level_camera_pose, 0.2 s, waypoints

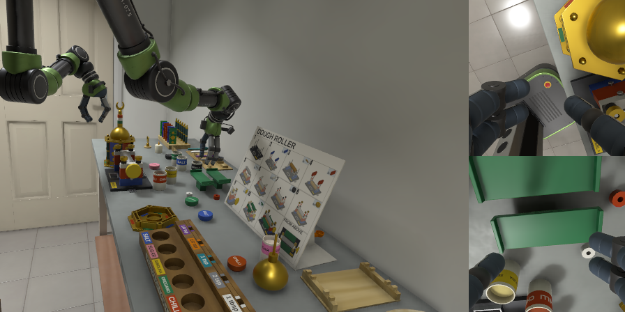R -72 332 1165, -13 99 -6, 43 0 -90, 70, tips 0 -44 146, 12 43 148, -12 43 148. L -535 254 1301, 0 100 0, 100 0 1, 28, tips 0 23 145, 12 -22 147, -12 -22 146. Base. Camera 456, 3 26 96, 100 -10 0
R482583541487599494543500410070t500500500i500500500m500500500 L366563575500600500600500501028t500500500i500500500m500500500 B500500500

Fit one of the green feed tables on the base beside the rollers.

R482583541487599494543500410126t500447485i500551487m500554485 L366563575500600500600500501029
